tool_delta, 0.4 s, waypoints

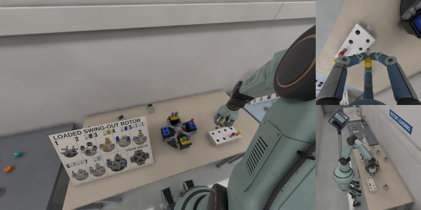R 375 538 356, 1 100 1, -44 0 90, 9, tips 0 -13 146, 10 6 147, -11 6 146. Base. Camera 683, 0 73 69, 100 0 0

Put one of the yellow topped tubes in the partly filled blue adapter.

R582540459500501514491t500505497i492495496m506496496 B500500500
